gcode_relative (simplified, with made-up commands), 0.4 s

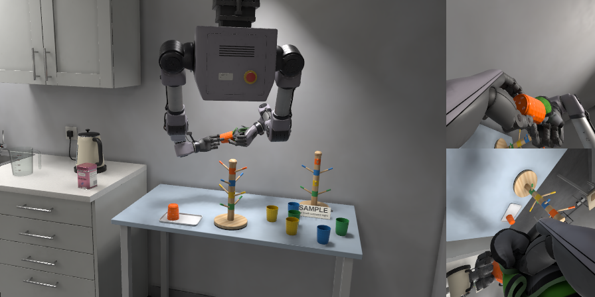R 505 -74 1156, 28 95 -12, -75 14 -64, 11, tips 15 27 126, 21 54 127, 5 52 127, -11 40 66, -27 38 59. L 540 -32 1159, -31 -93 19, -95 31 -2, 42, tips 17 -18 125, 23 -75 125, 5 -75 126, -12 -43 56, -28 -40 50. Base. Camera -1498 201 1568, 97 -11 -22, -11 -99 3

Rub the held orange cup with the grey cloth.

T1 G91 G1 X-3.7 Y-18.4 Z3.3 A3.3 B-1.2 C-4.1 S0.0
T1 M100 (thumb) 1.3 9.7 -3.7
T1 M100 (index) 0.1 -5.3 -1.8
T1 M100 (middle) 0.0 -4.0 -1.9
T1 M100 (ring) 0.4 -0.2 -4.1
T1 M100 (little) -0.4 0.0 -2.7
T2 G91 G1 X0.0 Y0.0 Z0.0 A0.0 B0.0 C0.0 S26.9
